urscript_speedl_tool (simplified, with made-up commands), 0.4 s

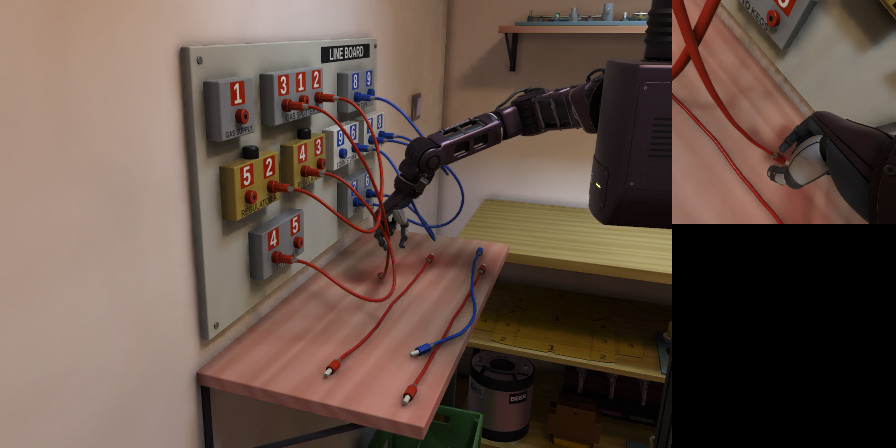R 124 447 1274, 21 97 -9, -95 22 20, 12, tips 13 22 104, 13 57 105, 5 36 62, -9 34 56, -18 33 50. Base. Camera 547, 0 30 95, 100 0 0

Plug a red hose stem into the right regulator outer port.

speedl(in_tool([-0.104, 0.078, 0.109, -0.48, -0.54, -0.56]), a=5)
rq_move(218)
set_thumb([0.000, 0.000, 0.000])
set_index([0.000, 0.000, 0.000])
set_middle([0.000, 0.000, 0.000])
set_ring([0.000, 0.000, 0.000])
set_little([0.000, 0.000, 0.000])
set_base([0.000, 0.000, 0.000])
